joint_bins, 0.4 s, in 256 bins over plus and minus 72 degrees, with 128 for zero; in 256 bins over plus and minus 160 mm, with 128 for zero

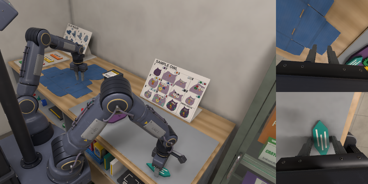R joints 21 21 -18 106 -13 42 49, 359 -448 25, 0 1 -100, -98 -21 0, 55. L joints -8 30 -34 85 -3 62 10, 488 376 112, 0 0 -100, 50 -86 0, 29. Torso joints 507. Base. Camera -141 -694 799, 65 53 -55, 67 -74 7

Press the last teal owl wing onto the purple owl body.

128 128 128 128 128 128 128 35 128 128 128 128 128 128 128 67 128 128 128 128
